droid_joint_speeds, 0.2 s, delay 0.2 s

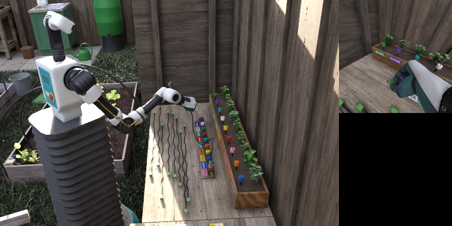R joints 26 5 86 4 -61 37, 634 -248 109, 32 36 -88, 86 -49 11, 0, tips 15 37 124, 16 58 125, 7 45 62, -10 42 56, -22 41 51. Torso joints 420. Base. Camera -620 -1613 1066, 55 69 -47, 76 -65 -6

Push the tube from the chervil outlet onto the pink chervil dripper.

[0.05, 0.05, 0.16, -0.01, -0.28, -0.63, 0.99, 0.000, 0.000, 0.000, 0.000, 0.000, 0.000, 0.000, 0.000, 0.000, 0.000, 0.000, 0.000, 0.000, 0.000, 0.000, 0.000, 0.000, 0.000, 0.00]
